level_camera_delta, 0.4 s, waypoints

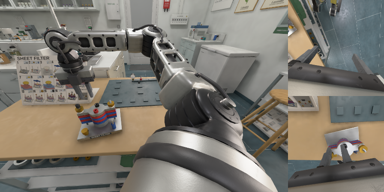R -254 245 345, -2 100 5, 96 0 27, 30. L -429 39 -113, 0 100 0, -47 0 -88, 110. Base. Head -62 36. Camera 1210, 0 59 81, 100 0 0

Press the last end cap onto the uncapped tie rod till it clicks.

R572532632515497504500 L500500500 B500500500
